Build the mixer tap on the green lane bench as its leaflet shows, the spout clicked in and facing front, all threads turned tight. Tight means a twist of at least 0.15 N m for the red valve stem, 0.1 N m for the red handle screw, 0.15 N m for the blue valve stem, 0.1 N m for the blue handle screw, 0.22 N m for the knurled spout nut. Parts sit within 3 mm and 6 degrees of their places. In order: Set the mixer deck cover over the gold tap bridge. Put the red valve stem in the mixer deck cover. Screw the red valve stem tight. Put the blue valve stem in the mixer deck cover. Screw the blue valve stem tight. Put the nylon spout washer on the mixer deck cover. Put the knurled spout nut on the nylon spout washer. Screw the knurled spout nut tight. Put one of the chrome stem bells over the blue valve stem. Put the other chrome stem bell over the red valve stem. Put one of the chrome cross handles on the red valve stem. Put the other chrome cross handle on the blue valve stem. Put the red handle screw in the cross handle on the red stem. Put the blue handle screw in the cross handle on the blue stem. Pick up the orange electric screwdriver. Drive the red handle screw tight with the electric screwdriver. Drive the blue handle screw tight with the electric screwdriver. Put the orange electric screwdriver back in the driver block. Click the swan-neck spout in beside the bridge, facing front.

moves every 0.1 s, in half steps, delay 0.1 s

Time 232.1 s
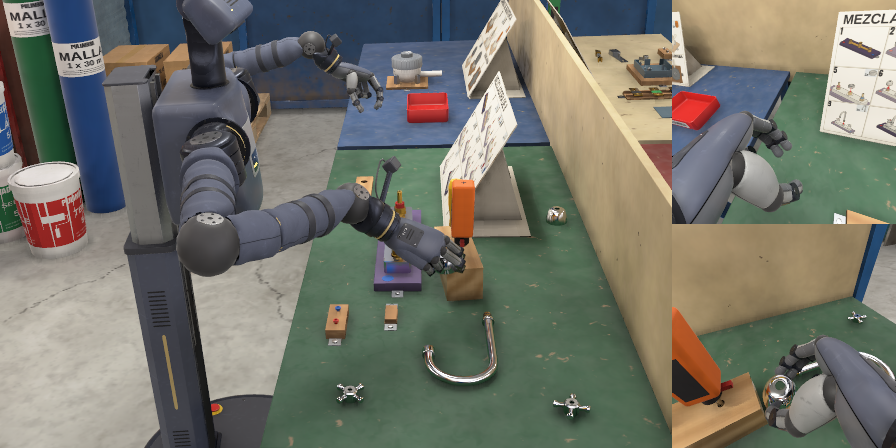C526 R536680586541576550577500437039t514518624i524570625m506574626r490543556l478542551e441636520 L509666776525587457414500449038t515479624i523426625m506427626r490459566l479461560e397644791

R460476612500450500500
R462480600501448501500
R466490578501442501500t502515497i499494498m499491497e517488503 Le499500501
R472498557500438500500
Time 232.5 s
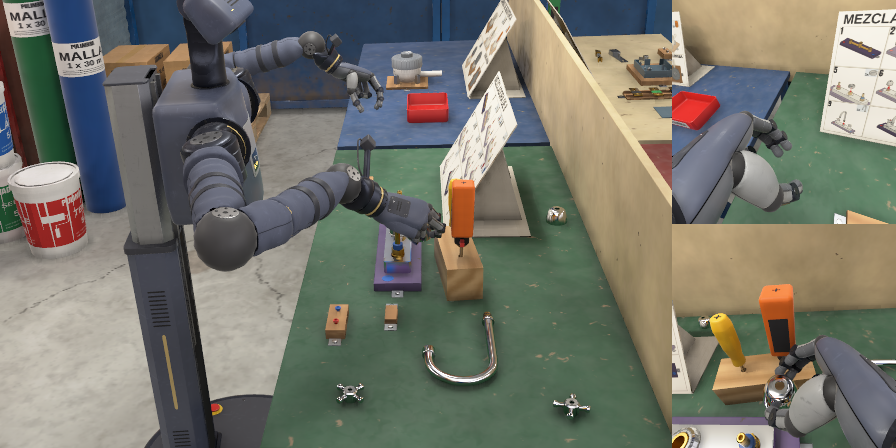C526 R527676609520577561595500469039t515518624i524570625m507573625r490543556l478542551e448634521 L509666776525587457414500449038t515479624i523426625m506427626r490459566l479461560e397644791

R481502537500438500500
R482506527501438501500t501518497i499493499
R485506521503442500500
R488506521503446500500
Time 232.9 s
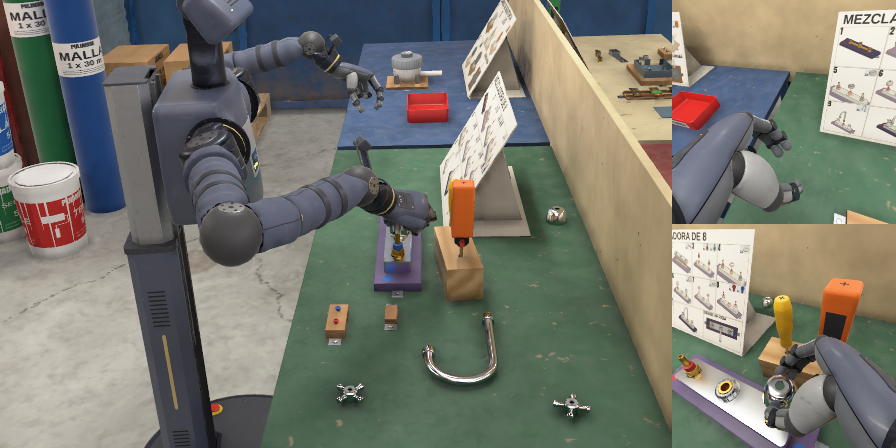C526 R521677618490577563599501515039t515518624i524571625m506573625r490543556l478542551e450633521 L509666776525587457414500449038t515479624i523426625m506427626r490459566l479461560e397644791

R490504516501458499500t500515497
R494502511501470499500t500516497l500500499
R494502506500484500500t500512498i500495499m500493498r500501499
hold
